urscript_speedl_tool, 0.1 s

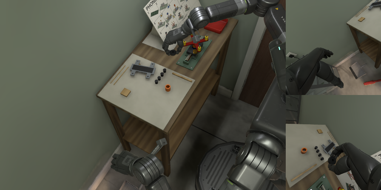R 51 948 857, -4 100 0, -100 -4 4, 23, tips 15 29 124, 23 67 125, 6 66 125, -10 43 56, -22 42 51. L -138 939 295, 0 100 0, 82 0 -57, 96, tips 15 12 123, 21 -106 124, 4 -106 125, -13 -107 122, -28 -104 102. Base. Camera 1926, -9 84 54, 99 10 0

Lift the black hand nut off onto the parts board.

speedl(in_tool([0.144, 0.105, 0.008, 0.01, -0.03, 0.74]), a=5) # right
rq_move(232) # right
set_thumb([0.000, 0.000, 0.000]) # right
set_index([0.000, 0.000, 0.000]) # right
set_middle([0.000, 0.000, 0.000]) # right
set_ring([0.000, 0.000, 0.000]) # right
set_little([0.000, 0.000, 0.000]) # right
speedl(in_tool([0.000, 0.000, 0.000, 0.00, 0.00, 0.00]), a=5) # left
rq_move(0) # left
set_thumb([0.000, 0.000, 0.000]) # left
set_index([0.000, 0.000, 0.000]) # left
set_middle([0.000, 0.000, 0.000]) # left
set_ring([0.000, 0.000, 0.000]) # left
set_little([0.000, 0.000, 0.000]) # left
set_base([0.000, 0.000, 0.00])
